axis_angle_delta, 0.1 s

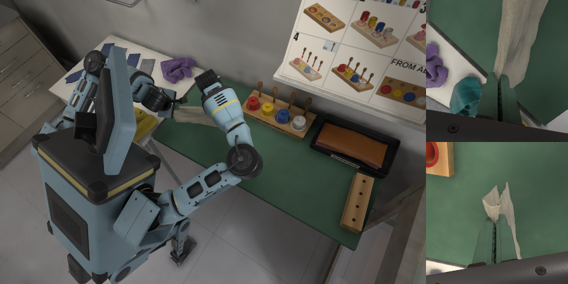R 552 -152 965, 16 5 -99, -92 -37 -16, 2. L 478 19 961, 47 20 -86, -80 -31 -51, 2. Base. Camera 93 -624 1813, 33 40 -85, 59 -79 -15

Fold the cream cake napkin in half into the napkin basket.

right position: 0.4 -0.4 0.2; rotation: 0.19 -0.26 0.95 1.6; gripper: 0.0
left position: -0.2 -0.4 0.2; rotation: 0.03 -0.77 0.64 2.3; gripper: 0.0
base: 0.0 0.0 0.0
